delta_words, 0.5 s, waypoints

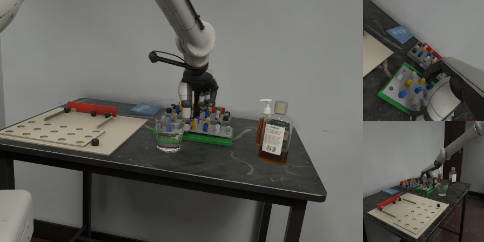R 49 285 998, 3 100 -1, 18 0 98, 95, tips 21 8 176, 34 125 178, 9 125 178, -15 61 79, -31 60 72. Base. Camera 1078, 2 27 96, 100 -9 0

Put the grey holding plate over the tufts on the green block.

R right 0 open 9t500494500i500506500m500505500r500498503l501498503
